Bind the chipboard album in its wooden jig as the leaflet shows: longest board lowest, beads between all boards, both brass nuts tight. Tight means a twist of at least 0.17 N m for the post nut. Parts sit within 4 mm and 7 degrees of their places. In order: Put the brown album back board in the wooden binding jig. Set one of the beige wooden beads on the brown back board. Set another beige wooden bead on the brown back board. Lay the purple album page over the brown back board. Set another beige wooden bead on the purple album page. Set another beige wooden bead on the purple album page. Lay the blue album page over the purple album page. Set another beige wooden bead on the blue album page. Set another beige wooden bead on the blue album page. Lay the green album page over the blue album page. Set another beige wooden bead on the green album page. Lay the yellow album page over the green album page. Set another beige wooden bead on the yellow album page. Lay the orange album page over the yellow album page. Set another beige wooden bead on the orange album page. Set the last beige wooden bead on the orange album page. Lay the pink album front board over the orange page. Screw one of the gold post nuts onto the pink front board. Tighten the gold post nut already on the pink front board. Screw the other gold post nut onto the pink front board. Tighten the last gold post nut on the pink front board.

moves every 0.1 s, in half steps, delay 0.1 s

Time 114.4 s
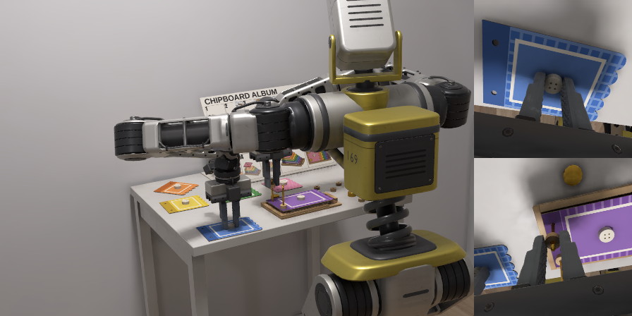C517 R517653669500600499589500545017e586578678 L488667634500600500591500541020e441592584

R500538500
R500522500
hold
R500502500
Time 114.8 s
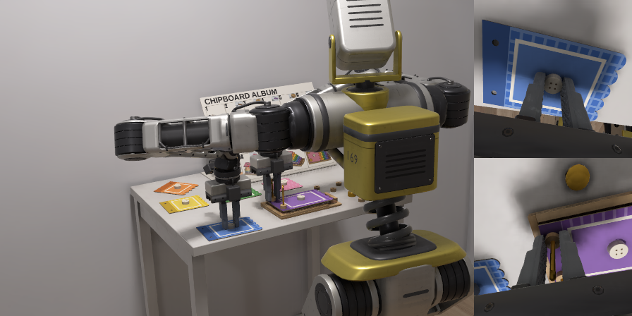C517 R517662669500600499589500545017e584583678 L488667634500600500591500540020e441592584

hold
hold
R500500500500500500514
R500500500500500500512
hold
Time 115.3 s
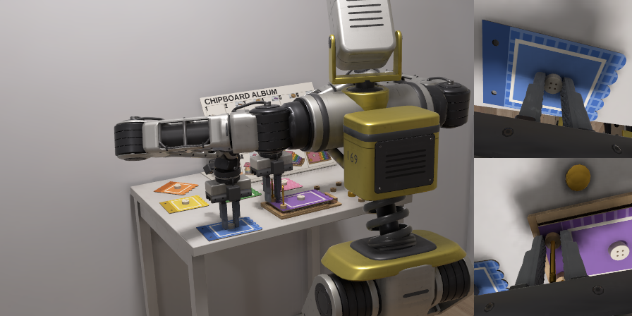C517 R517662669500600500589500545031e584583678 L488667634500600500591500540020e441592584

hold
R500490500
R500474500
R500450500
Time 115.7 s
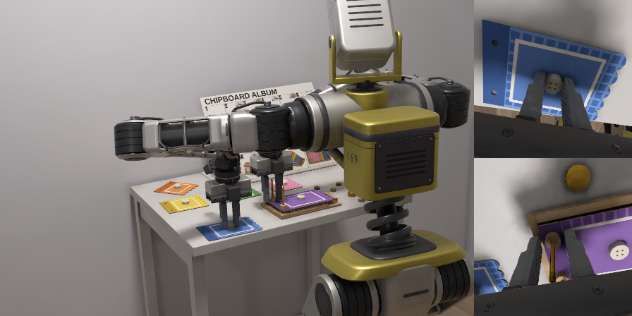C517 R517662669500600500589500545029e585583678 L488667634500600500591500540020e441592584

R500424500
R509418505
R527434511
R550464517500502500500 L502490500
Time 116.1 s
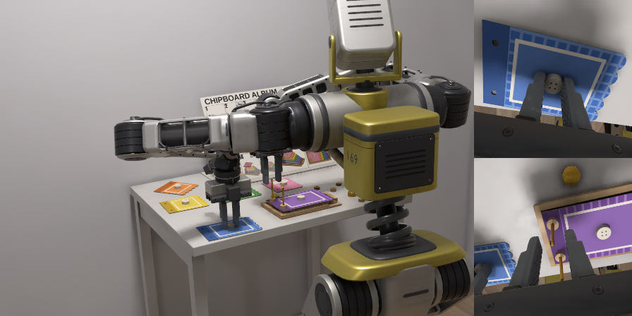C517 R518647669500600500589500545029e587575678 L488667634500600500591500540020e441592584

R573496524500504500500e569480521 L504474502
R590516531500506500500 L515450510
R594520534500506500500 L533428523
R596522534500506498500 L548420533
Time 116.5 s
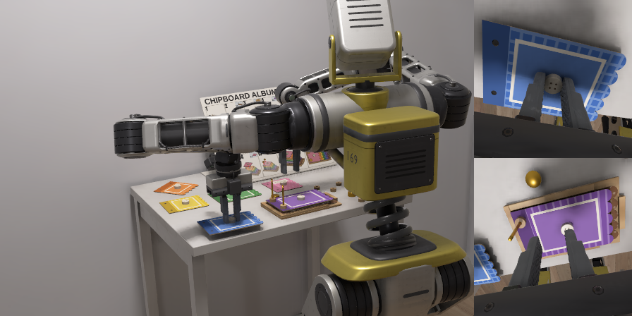C517 R533644674500600500590500543029e602570683 L490661635500600500591499540020e441590585

R596524532500506498500 L561424540500498500500
R594522532 L569438547
R594522534500504500500 L578456552498498500500e541470604
R594522534500506498500 L584476555500498500500
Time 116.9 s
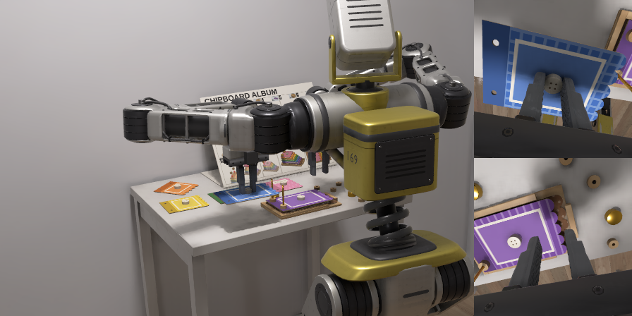C517 R554649682500600500592500539029e623572685 L502645644500600500591500541020e445585601

R594522532500506498500 L587492559500498500500
R594522532500506500500e584508479 L589500559500498500500
R592520532500506500500e582504473 L589502561502498500500
R579516528 L589502559502498498500
